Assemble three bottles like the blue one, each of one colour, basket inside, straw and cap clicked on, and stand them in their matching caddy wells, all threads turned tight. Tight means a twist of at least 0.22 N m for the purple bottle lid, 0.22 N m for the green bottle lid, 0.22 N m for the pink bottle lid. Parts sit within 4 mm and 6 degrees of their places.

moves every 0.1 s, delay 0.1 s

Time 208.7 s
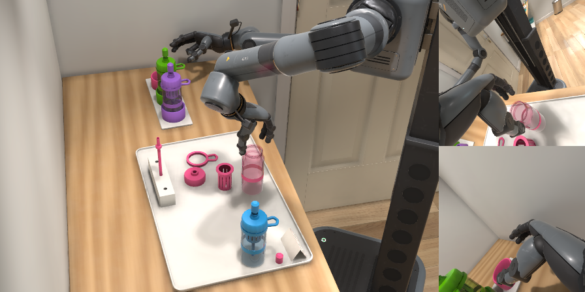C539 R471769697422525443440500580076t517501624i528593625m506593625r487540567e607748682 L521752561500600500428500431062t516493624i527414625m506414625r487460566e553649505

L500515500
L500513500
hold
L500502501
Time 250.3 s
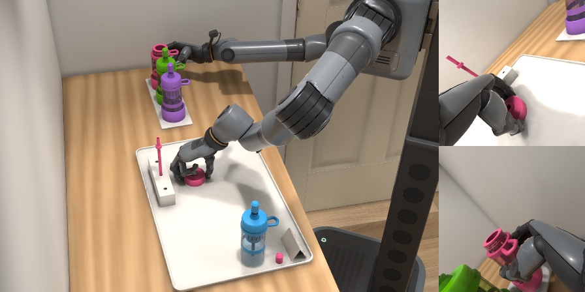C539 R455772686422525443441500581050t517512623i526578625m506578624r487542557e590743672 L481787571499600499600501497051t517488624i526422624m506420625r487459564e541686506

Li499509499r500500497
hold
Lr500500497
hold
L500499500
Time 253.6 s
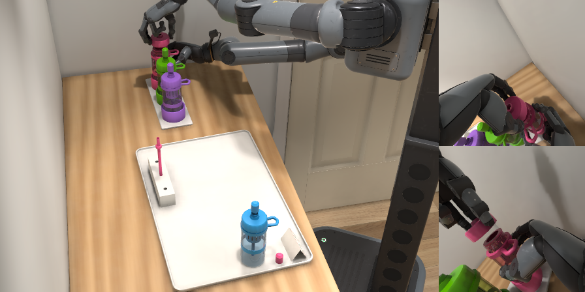C539 R455772686422525443441500581050t517512623i526578625m506578624r486543557e590743673 L451747683500600500595500533050t517488624i526423624m506421625r486457556e521691612

hold
hold
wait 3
L500501499
hold
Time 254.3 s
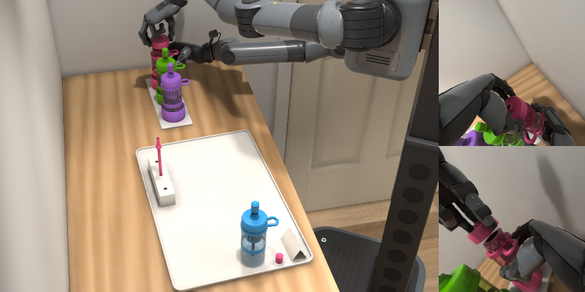C539 R455772686422525443441500581050t517512623i526578625m506578624r486543557e590743673 L451748683500600501595500533050t517488624i526423624m506421625r486457556e521691612

hold
hold
L501500501499500503500t500483498i500507499
L503501503497500507500
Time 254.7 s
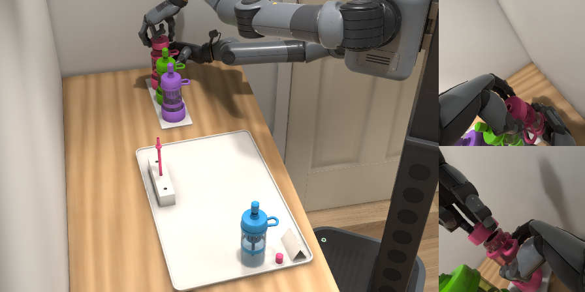C539 R455772686422525443441500581050t517512623i526578625m506578624r486543557e590743673 L451748683499600500595501533050t517488624i526423624m506421625r486457556e521692611

L505502504495500509500
L506502503495500509500
L504503502496500507500
L502505501
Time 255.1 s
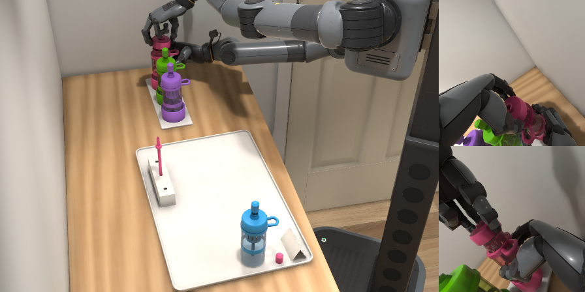C539 R455772686422525443441500581050t517512623i526578625m506578624r486543557e590743673 L453749684487599494594514532050t516488623i526423624m506421625r486457556e523693613

L499505500
L497504499
L496503499
L496503498501500498500
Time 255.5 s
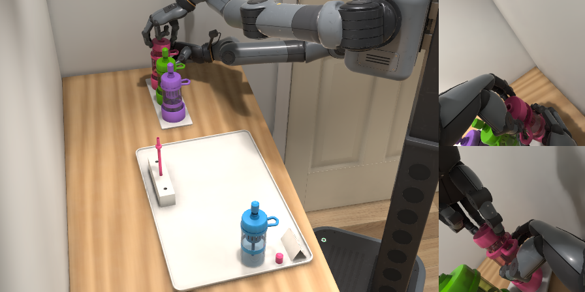C539 R455772686422525443441500581050t517512623i526578625m506578624r486543557e590743673 L452751684485599493593516532050t516488623i526423624m506421625r486457556e525694615

L497503498502500494500
L497503498503500491500
L498504500503500491500
L499504500502500493500e504494507
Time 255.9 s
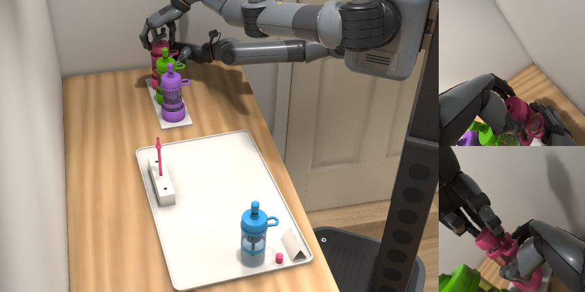C539 R455772686422525443441500581050t517512623i526578625m506578624r486543557e590743673 L451752683495600496594506532050t516488623i526423624m506421625r486457556e526694615

L500504501502500495500e503495505
L499505499e503498504
Le503500503
L501503500
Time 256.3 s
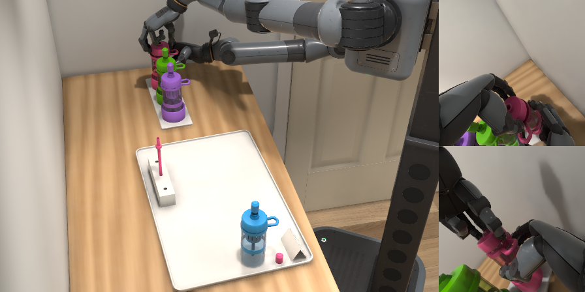C539 R455772686422525443441500581050t517512623i526578625m506578624r486543557e590743673 L451754683501600498595500533050t516489623i526423624m506421624r486457556e527692618

hold
Lt503483499
hold
L500503501500507499500
L500503501500520499500
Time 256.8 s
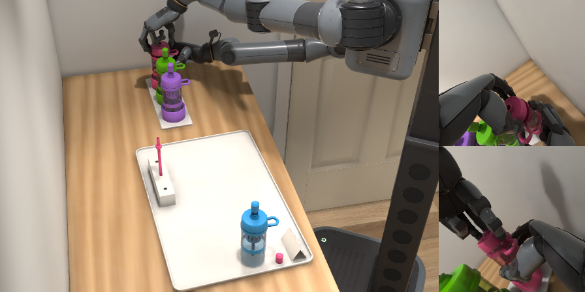C539 R455772686422525443441500581050t517512623i526578625m506578624r486543557e590743673 L451754683500600498595500532050t516489624i526423624m506421624r486457556e528692618

L500503500501533499500
L501502499501543499500
L502502500501549499500
L502503501501551498500
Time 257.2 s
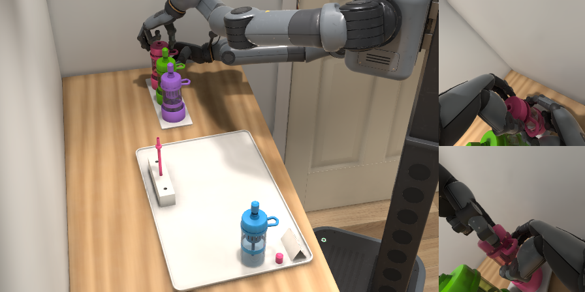C539 R455772686422525443441500581050t517512623i526578625m506578624r486543557e590743673 L451754683500600498598499481050t517489624i526423624m506421624r486457556e515693600

L502502501501552498500
L502502500501552499500
L501502499501550499500t500482498
L500501499502547497500
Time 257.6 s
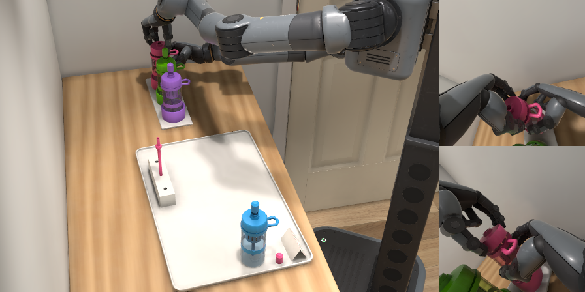C539 R455772686422525443441500581050t517512623i526578625m506578624r486543557e590743673 L452754683501600497558498418050t518489624i526423624m506422624r486457556e510692588

L500502500501545497500
L502502501501531500500
L503502501500513501500
L501502499
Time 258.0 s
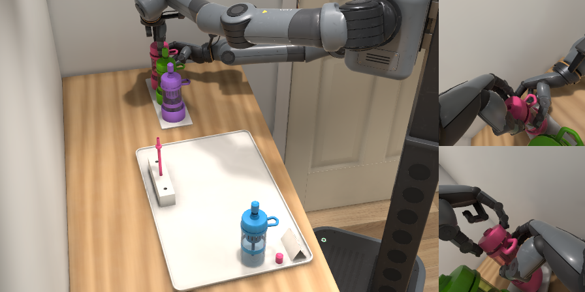C539 R455772686422525443441500581050t518512623i526579625m506578624r486543557e590743673 L452754684501600498509498400050t518489624i526423624m506422624r486457556e513690598

L500502498500501500500
L500502499
hold
L500500500
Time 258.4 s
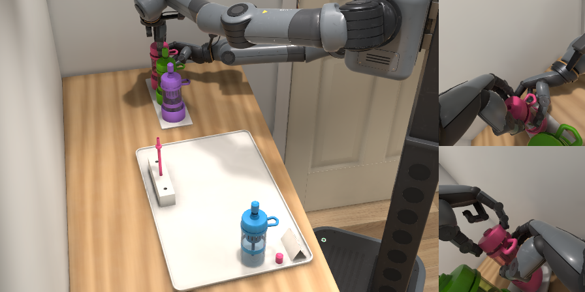C539 R455772686422525443441500581050t517512623i526579625m506578624r486543557e590743673 L452754683501600498508498400050t518489624i526423624m506422624r486457556e513690599

L500500500
Lt499482498i500506500
hold
L500500500
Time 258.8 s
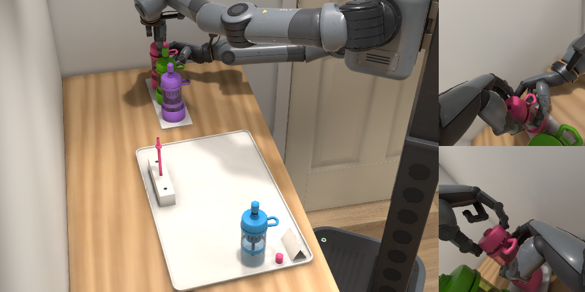C539 R455772686422525443441500581050t518512623i526579625m506578624r486543557e590743673 L452754683501600498508498400050t517489624i526423625m506422624r486457556e513690599

hold
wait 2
L500501500500499500500t499484498i500506499m500508498
L500503500500497500500t500493500i500503500m500504500
L500503499500488501500t501500500i500499500m500499500
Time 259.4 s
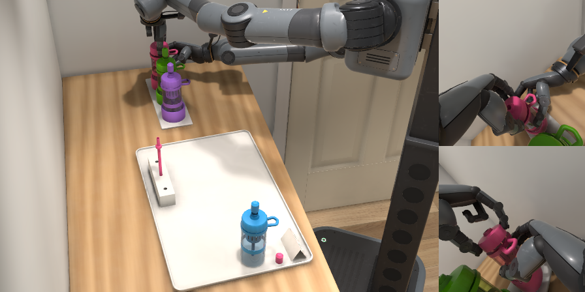C539 R455772686422525443441500581050t518512623i526579625m506578624r486543557e590743673 L452754683501600498509498400050t517489624i526423625m506422624r486457556e513690599

L499502498501478501500t501501500
L500503498501470500500t500501500i500498500m500498500
L500503499501466500500t500502500i500497500m500498500
L501501501501463501500t500504500i500496500m500496500e499507488
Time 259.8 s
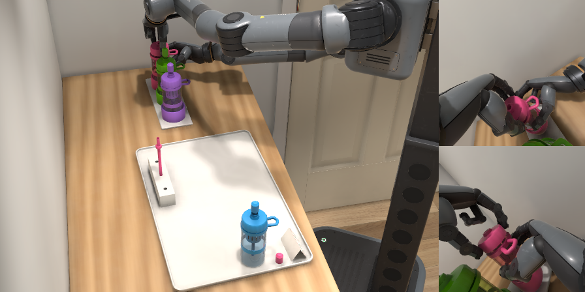C539 R455772686422525443441500581050t517512623i526578625m506578624r486543557e590743673 L452754683500600499537499407054t517491624i526422625m506420625r486457556e510691589

L501500502501459501500t500502500i501492500m500495500r500501504
L500500501501457500500t500499500i501495500r500503506
L499500501500456500500t500498500r500502508
L499500501500455500500e511503530
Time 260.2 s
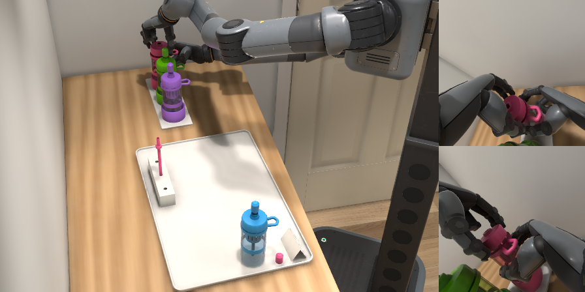C539 R455772686422525443441500581050t517512623i526578625m506578624r486543557e590743673 L452755683500600500582500443062t517494624i527415625m506415625r487459559e511695587

L499499501500455501500r500500504
L499499500499465501500t500495500i500505500m500505500r500500503
L501500500499482500500
L500500499500493500500m500505500
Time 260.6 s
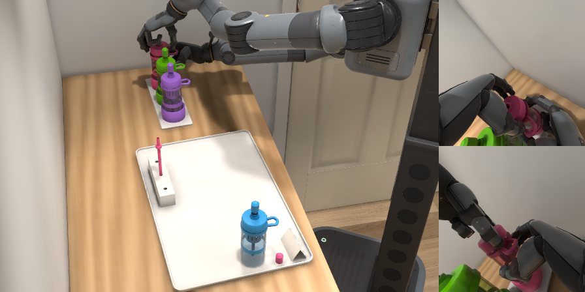C539 R455772686422525443441500581050t517512623i526578625m506578624r486543557e590743673 L451755683499600500600501500060t517492624i527415625m506415625r487460566e516696601

L499500499500497500500t500501500i500505500m500505500
L500500499500505500500i500505500m500500499
L501500500500517500500i500505500m500499500
L501500500500529500500t500495500i500501500m500502500e485498471
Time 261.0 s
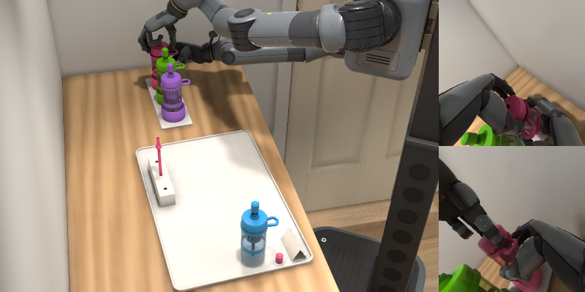C539 R455772686422525443441500581050t517512623i526578625m506578624r486543557e590743673 L451755683499600500600501504054t517491624i526421625m506420625r487460567e517696602

L501500500500538500500t500489499i500504499m500505499r500500498
L501501499500543499500t501484498i500506499m500509498r500500497
L501500499500545499500t501485498i499508499
L501500500500544500500t501484498i499509499m500510498r500500497
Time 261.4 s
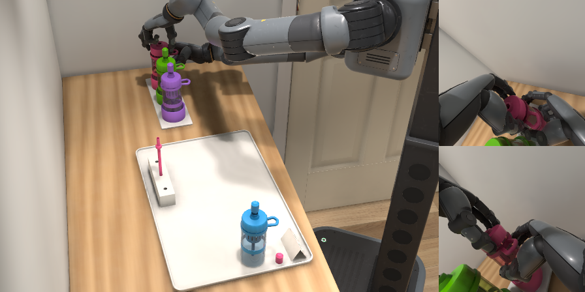C539 R455772686422525443441500581050t517512623i526578625m506578624r486543557e590743673 L452755683500600500589500454051t517488624i526422625m506420624r487460565e511695590

L500500500501541500500r500500497e495487493
L500500499500538499500t500484498
L499500499500536500500m500509499r500500497
L499500500500536500500
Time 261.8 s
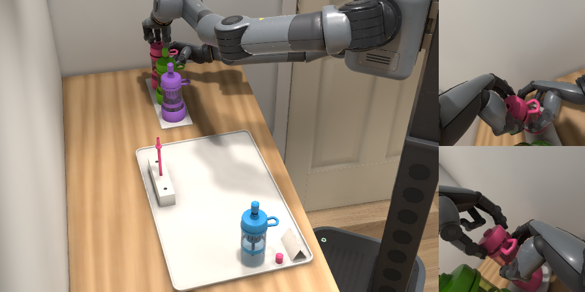C539 R455772686422525443441500581050t517512623i526578625m506578624r486543557e590743673 L452755683500600499546500411050t517488623i526422625m506421624r487460562e509691586

L500500500500528500500t500492500i500504500m500504500r500500499
L502500500500513499500t500499500i500499500m500500499r500500502
L501500500500497499500t500501500m500499499r500500502
L499500500500483500500t500501500i500498500m500498500
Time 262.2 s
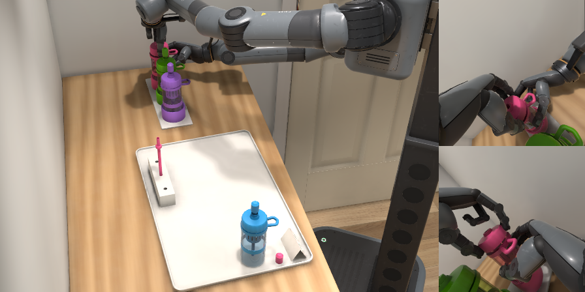C539 R454772686422525443441500581050t518512623i526578625m506578624r486543557e590743673 L452755683500600500509500400052t517489624i526422625m506420625r487460560e512691595

L499500499500474500500t500502500i500498500m500498500
L501501500500468500500t500502500i500497500m500497500
L501500501500465500500t500504500i500496500m500496500
L501500502501461500500t500502500i500496500
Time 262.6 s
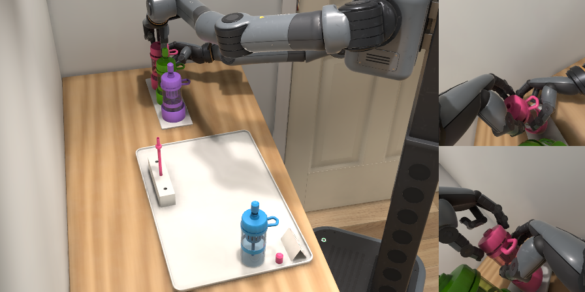C539 R455772686422525443441500581050t517512623i526578625m506578624r486543557e590743673 L452755683500600499542500409056t517491624i527419625m506418624r487460562e509691587

L500500502501457500500t500501500i500496500r500500503
L499500501500455500500t500499500i500498500r500500504
L499499501500455500500
L499500501500456500500t500499500r500500502
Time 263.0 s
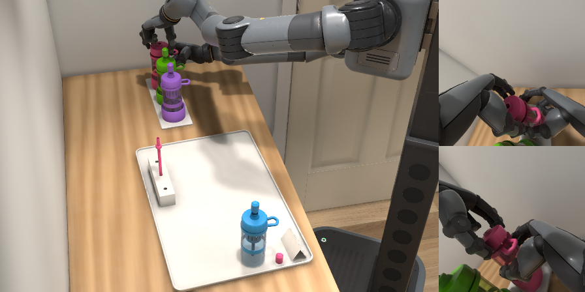C539 R455772686422525443441500581050t517512623i526578625m506578624r486543557e590743673 L452755683500600500587500450062t517493624i527415625m506415624r487460564e510693589

L499500501500458501500t500497500i500503500m500503500r500500502e517500538
L500499500500472501500t500495500i500505500m500505500r500500501
L500499500500489500500t500495500
L499500498499497499500t500495500i500505500m500505500
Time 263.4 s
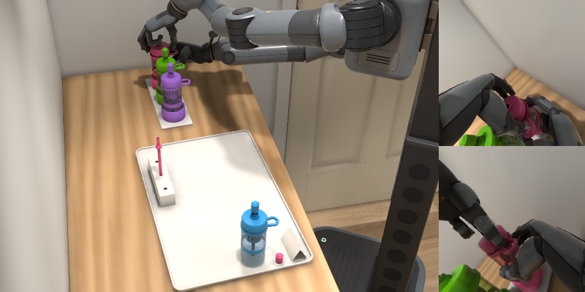C539 R455772686422525443441500581050t517512623i526578625m506578624r486543557e590743673 L451755684499600501600501504057t517491624i527417625m506417624r487460567e516694602

L500500499499500500500t499500500i500505500m500499500
L501500500500510500500t500501500i500505500m500499500
L501500500500522500500t500496500i500501500m500502500
L500500499500534500500t501489499i500503499m500506499r500500498
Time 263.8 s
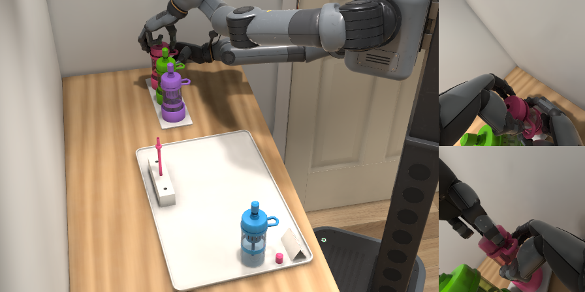C539 R455772686422525443441500581050t517512623i526578625m506578624r486543557e590743673 L451755683499600500600501500054t517490624i526421625m506418625r487460567e516694601

L500501499500542499500t501483498i500506499m500508498r500500497
L501501499500545499500t500483498i499507499e489494471
L501500500501545500500t500483498i499509499m500508498r500500497
L500500500501541500500m500509499r500500497
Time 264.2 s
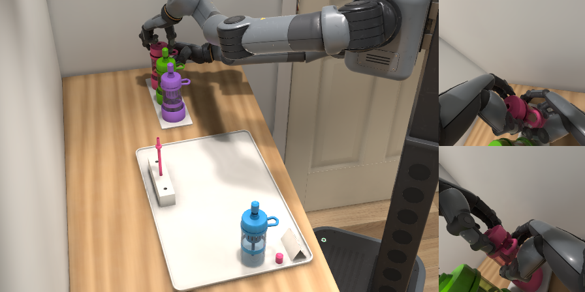C539 R455772686422525443441500581050t517512623i526578625m506578624r486543557e590743673 L452755683500600499584500446050t517487623i526421624m506420624r487460564e510693588

L500500500500537500500e498490499
Rt501530494i499485497 L499500499500536500500r500500497
L499500499500535500500
L499500500500534499500
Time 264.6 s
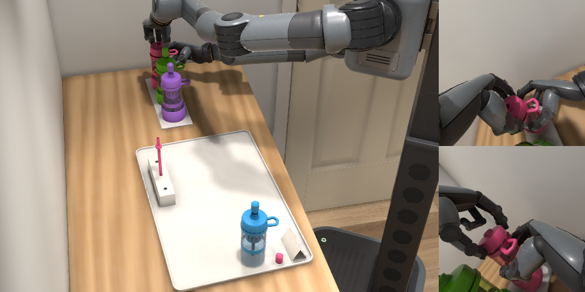C539 R454772686422525443441500581050t517512623i526578625m506578624r486543557e590743673 L452755683499600499541500409050t517488623i526422624m506420624r487460561e509690587

L500500500501524499500r500499497
L501501501501511499500
hold
L500500500500500500500
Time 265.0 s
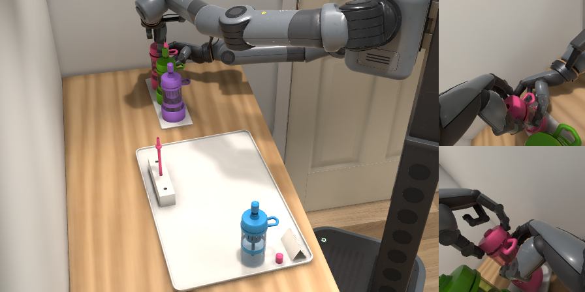C539 R454772686422525443441500581050t517512623i526578625m506578624r486543557e590743673 L452755683500600500508500400050t518488624i526422624m506421625r487459558e512690596

Li500507499r500498499
hold
Lt500486499i500506500m500506499
L500500500500499500500t500494500i500503500m500503500r500501500
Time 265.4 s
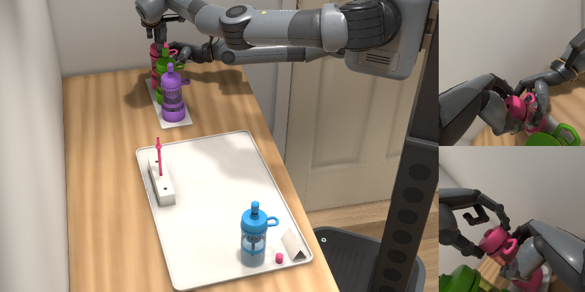C539 R454772686422525443441500581050t517512623i526578625m506578624r486543557e590743673 L452755683500600500508500400050t518488624i526422624m506421625r486457556e512690596

L499500500500498500500t500501500i500499500m500499500r500502501
L498499500500490500500t500501500
L499499500500480500500t500501500i500498500m500498500
L500499500500472500500t500501500i500498500m500497500
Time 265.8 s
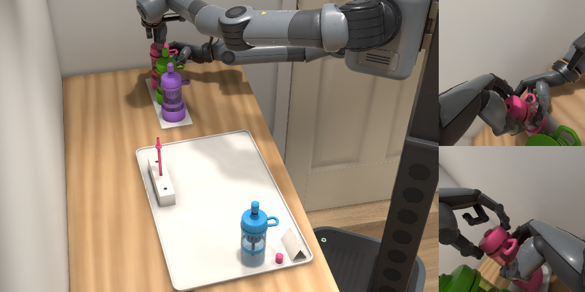C539 R454772686422525443441500581050t517512623i526578625m506578624r486543557e590743673 L452755683500600500515500401054t518490624i527421625m506420625r487459557e511690594

L501499501501468500500t500504500i500495500m500496500
L501499502501465500500m500496500
L500500502501462500500t500502500
L499500501500459500500t500499500i500498500r500501504
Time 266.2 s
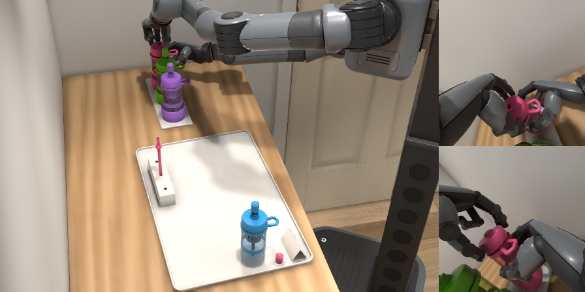C539 R455772686422525443441500581050t516512623i526578625m506578624r486543557e590743673 L452755683500600500557500418061t517493624i527416625m506416625r487459557e508689586

R500500500 L499501501500457500500r500501505
L499500501500455500500r500501506
L499500500500455500500r500500505e514503532
L500499500500459501500t499497500i500504500m500503500r500500505
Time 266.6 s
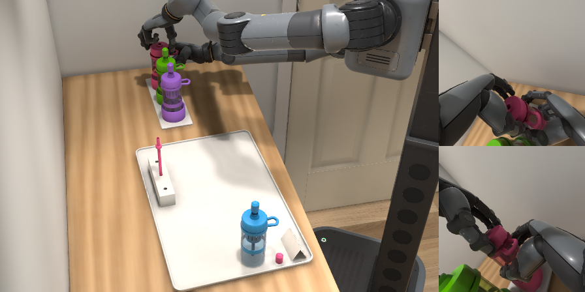C539 R455772686422525443441500581050t516512623i526578625m506578624r486543557e590743673 L451755683500600500594500467061t517493624i527415625m506415625r487460562e511692592

L500499500500475501500t499495500i499505500m500505500
L500500500500490500500i500505500m500505500
Rt503530495i499485498 L499500499500496499500t500496500i500505500m500505500
L500500499500500500500t500501500i500505500m500501500
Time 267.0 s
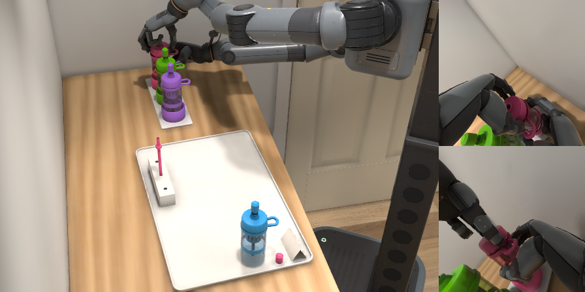C539 R455772686422525443441500581050t516512623i526578625m506578624r486543557e590743673 L451755683499600501600501505055t516490624i527419625m506418625r487460567e516692602

L501500500499512500500i500505500
L501500500499524500500t501495500i500501500m500502499
L501501500500535500500t501488499i500503500m500506499r500500498e485495468
L500501499501542499500t501482498i500505499m500508498r500500497
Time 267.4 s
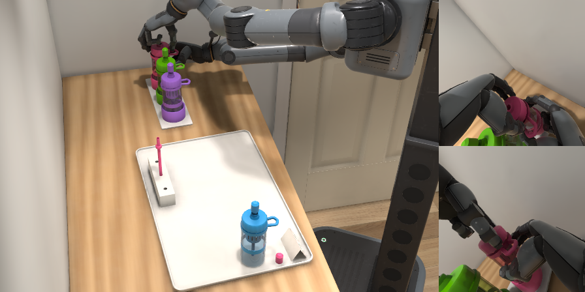C539 R455772686422525443441500581050t517511624i526578625m506578624r486543557e590743673 L451755683499600500599501489054t517491624i526422625m506419625r487460567e513692598

L500500499500545499500i500507499
L501500499500545500500t500483498i499508499m500509498r500500497
L501500500501541500500r500500497e494488491
L500500500501537499500
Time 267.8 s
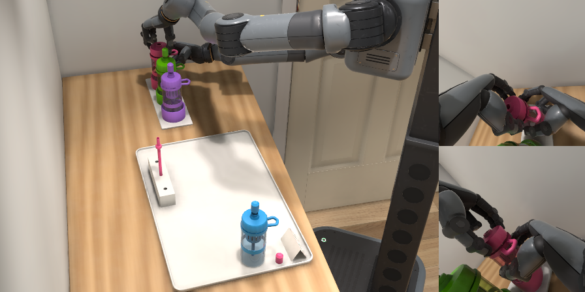C539 R454772686422525443441500581050t517511624i526578625m506578624r486543557e590743673 L452755683499600499573500432050t517488624i526422624m506420624r487460564e509690586

L498500499500535500500r500500497
L498500499500534500500
L499500500500533500500t500486499i500506500m500508499r500500498
L501500501501522499500t500494500i500503500m500503500r500500501
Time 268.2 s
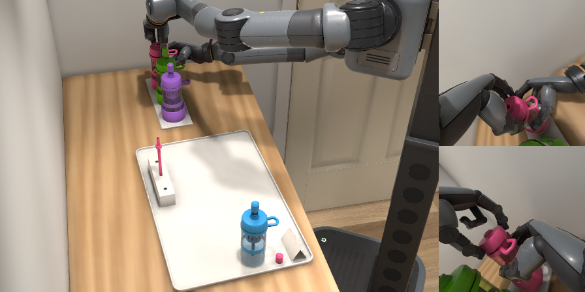C539 R454772686422525443441500581050t517512624i526578625m506578624r486543557e590743673 L452755683499600499528500404050t517488624i526422624m506421624r487460560e509688590

Lt499500500i500499500m500499500
L500500500500492500500t500501500
L499500500499480500500t500501500i500498500m500498500
L500501499500472500500t500501500i500497500m500497500
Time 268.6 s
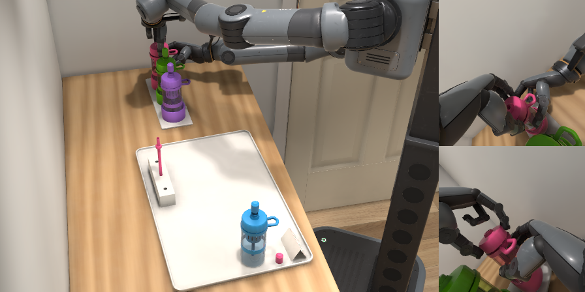C539 R455772686422525443441500581050t518512624i526578625m506578624r486543557e590743673 L452755683499600500514500401054t517491624i526421625m506420625r487460561e511689594

L501500501501468500500t500503500i500496500m500495500
L501500502501466500500t500503500m500496500
L500500502501463500500t500501500i500496500r500500502
L500500501501460500500r500500503
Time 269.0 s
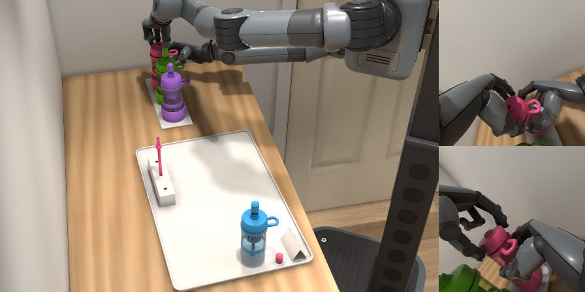C539 R455772686422525443441500581050t517512624i526578625m506578624r486543557e590743673 L452755683499600500556500417060t517493624i527418625m506415625r487460561e508686586

L499500501501457500500t500499500r500500504
L498500500500456500500r500500503
L499500501500455500500r500500503
L500499501500458500500t500497500i500503500m500503500e517503538
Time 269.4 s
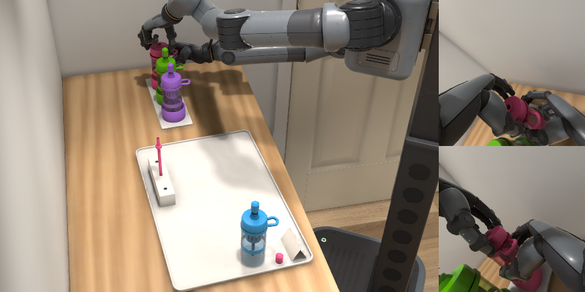C539 R455772686422525443441500581050t517512624i526578625m506578624r486543557e590743673 L451755683500600500594500465061t517493624i527415625m506415625r487460565e510689592

L500499500500473500500t500495500i500505500m500505500
L500499499500489500500m500505500
L500500499500496500500t500496500i500505500m500505500
L500500499500500500500t500501500i500505500m500501500
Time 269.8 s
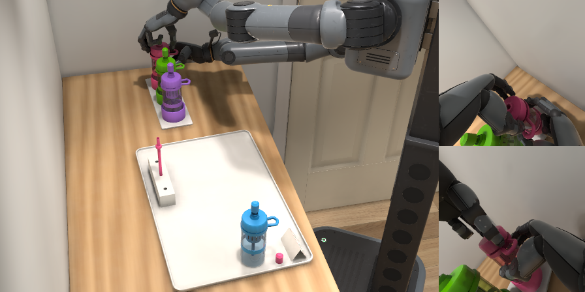C539 R455772686422525443441500581050t517512624i526578625m506578624r486543557e590743673 L451755683499600501600500505054t517490624i527419625m506418625r487460567e515690602

L500500500499510500500i500505500
L500500501499522500500t500497500i500501500m500502500
L501500500500534500500t500489499i500503500m500505499r500499498
L501501499501542500500t500482498i500505499m500507498r500500497e485494466
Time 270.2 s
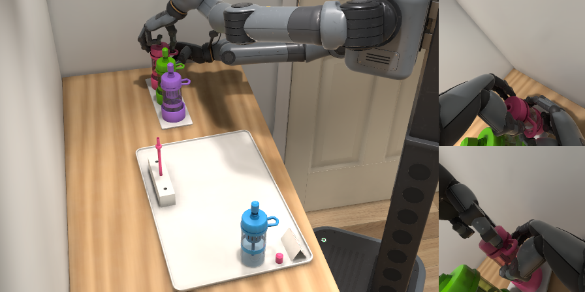C539 R455772686422525443441500581050t517512624i526578625m506578624r486543557e590743673 L451755683499600500600501491054t517491624i526422625m506419625r487460567e513690599

L501501498500545499500i500506499m500508498
L501500499500545499500t500483498i499508499m500509498r500500497
L500500501501541500500m500510498r500500497e496491489
L500500500501536500500
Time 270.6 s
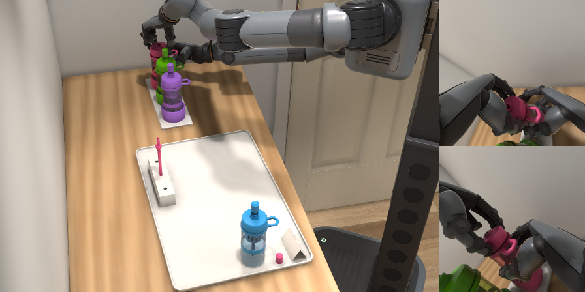C539 R455772686422525443441500581050t517512624i526578625m506578624r486543557e590743673 L452755683500600499574500433050t517488623i526422625m506420624r487460564e509687587

L499500499500533500500r500500497
L498500499500533500500
L499500500500533500500
L501500500500526499500r500499497
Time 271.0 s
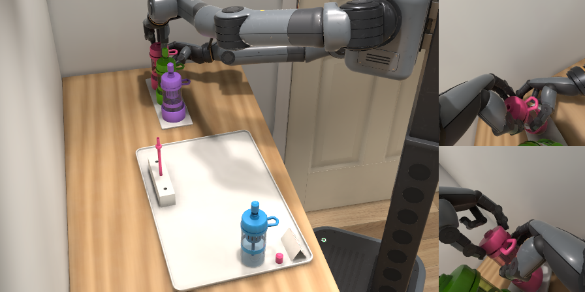C539 R454772686422525443441500581050t517512624i526578625m506578624r486543557e590743673 L452755683499600500532500405050t517488624i526423625m506420624r487460560e509687589

L501501501500513499500
hold
L500500500500501500500
Lm500508499r500498499
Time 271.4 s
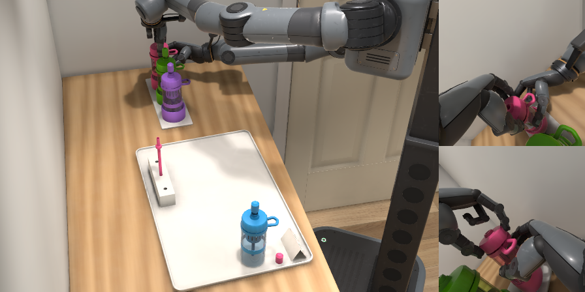C539 R455772686422525443441500581050t518512624i526578625m506578624r486543557e590743673 L452755683500600500509500400050t517489623i526423625m506421624r487459557e512689597

hold
Lt500491500i500503500m500504500r500499500
Rt501530494i500485497 L500500500501498500500t500501500i500501500m500500499r500501501
L499500500501492500500i500499500m500499500r500502501
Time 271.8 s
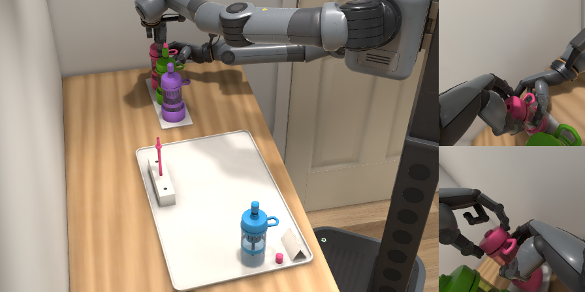C539 R454772686422525443441500581050t518512624i526578625m506578624r486543557e590743673 L452755683499600500508500400051t517489624i526423625m506420625r486457556e512689597

L499501499500483500500t500501500i500498500m500498500
L500501499500474499500t500501500i500497500m500497500e490489479
L501501500500470499500t500502500i500497500m500497500
L501501501501468500500t500503500i501493500m500496500r500501503e496502486
